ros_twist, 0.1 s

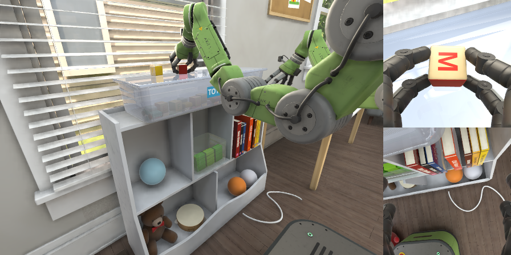R 497 -363 792, 49 10 -87, -15 -97 -20, 126, tips 18 -74 147, 18 74 147, -18 74 147, -18 -74 147. L 718 70 914, 72 -28 -64, -36 -93 0, 36, tips 18 26 146, 18 -26 146, -18 -26 146, -18 26 146. Camera 37 581 970, 72 -58 -38, -64 -77 -3

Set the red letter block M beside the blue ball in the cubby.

right_twist: {linear: {x: 0.000, y: 0.000, z: 0.000}, angular: {x: 0.00, y: 0.00, z: 0.00}}
right_gripper: {position: 0.126}
right_thumb: {thumb_x: 0.000, thumb_y: 0.000, thumb_z: 0.000}
right_index: {index_x: 0.000, index_y: 0.000, index_z: 0.000}
right_middle: {middle_x: 0.000, middle_y: 0.000, middle_z: 0.000}
right_ring: {ring_x: 0.000, ring_y: 0.000, ring_z: 0.000}
left_twist: {linear: {x: 0.000, y: 0.000, z: 0.000}, angular: {x: 0.00, y: 0.00, z: 0.00}}
left_gripper: {position: 0.020}
left_thumb: {thumb_x: 0.000, thumb_y: 0.028, thumb_z: 0.016}
left_index: {index_x: 0.000, index_y: -0.040, index_z: 0.027}
left_middle: {middle_x: 0.000, middle_y: -0.031, middle_z: 0.027}
left_ring: {ring_x: 0.000, ring_y: 0.028, ring_z: 0.027}
